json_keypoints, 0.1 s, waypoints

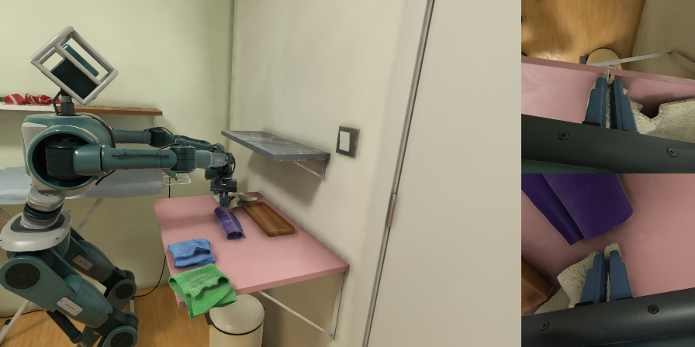R 569 -8 17, 0 0 -100, -93 37 0, 6. L 593 178 18, 3 -1 -100, 100 -8 3, 6. Base. Camera 198 -1157 490, 41 88 -26, 91 -41 7
{"right": {"points": [569.2, -7.9, 136.7, 581.2, -13.0, 16.7, 557.3, -3.4, 16.7]}, "left": {"points": [589.5, 179.5, 138.0, 605.8, 177.3, 18.4, 580.1, 179.2, 17.7]}, "base": [0.0, 0.0, 0.000]}

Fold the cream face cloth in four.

{"right": {"points": [569.4, -6.9, 135.1, 579.5, -12.1, 15.2, 560.2, -4.3, 15.0]}, "left": {"points": [590.5, 178.8, 136.2, 603.2, 177.7, 16.4, 582.4, 179.4, 16.0]}, "base": [0.1, 0.2, 0.000]}
